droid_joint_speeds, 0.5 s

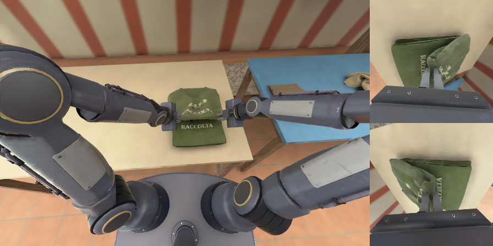R joints 25 16 24 129 -11 13 -96, 421 -162 162, 40 36 -84, -89 -6 -45, 7. L joints -48 26 -26 131 -21 2 -49, 407 37 163, 45 -30 -84, 89 6 45, 8. Torso joints 534. Base. Camera 40 -1 732, 52 0 -86, 1 -100 0

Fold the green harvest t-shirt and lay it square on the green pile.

[-0.96, 0.02, -0.98, 0.23, -0.46, -0.30, 0.60, 0.96, -0.51, 0.27, -0.38, 0.11, 0.15, -0.08, 0.18, 0.95, 0.000, 0.000, 0.000, 0.000]
